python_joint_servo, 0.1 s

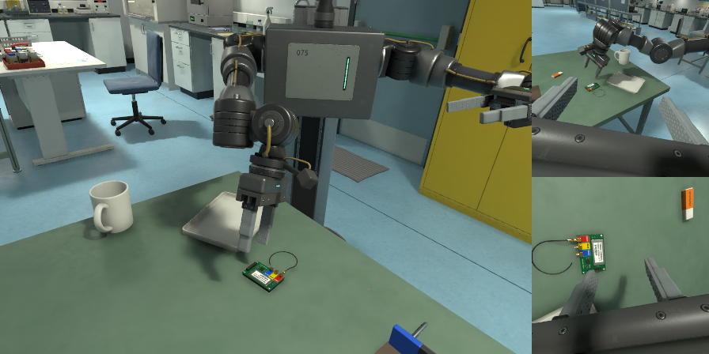R joints 71 -4 -5 44 -70 -97 9, 756 -154 94, 39 -14 -91, 83 -38 41, 64. L joints 76 54 -48 86 -59 47 -127, 580 243 298, 9 -98 -20, -99 -6 -14, 110. Torso joints 620. Camera 1261 -120 496, -88 -3 -47, -5 100 3
right.servo_j([1.232, -0.075, -0.094, 0.768, -1.218, -1.695, 0.163])
right.gripper.move(0.064)
left.servo_j([1.327, 0.938, -0.837, 1.508, -1.031, 0.819, -2.210])
left.gripper.move(0.110)
torso.move(0.620)

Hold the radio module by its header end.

right.servo_j([1.289, -0.089, -0.028, 0.598, -1.125, -1.708, 0.136])
right.gripper.move(0.061)
left.servo_j([1.327, 0.938, -0.836, 1.509, -1.031, 0.818, -2.209])
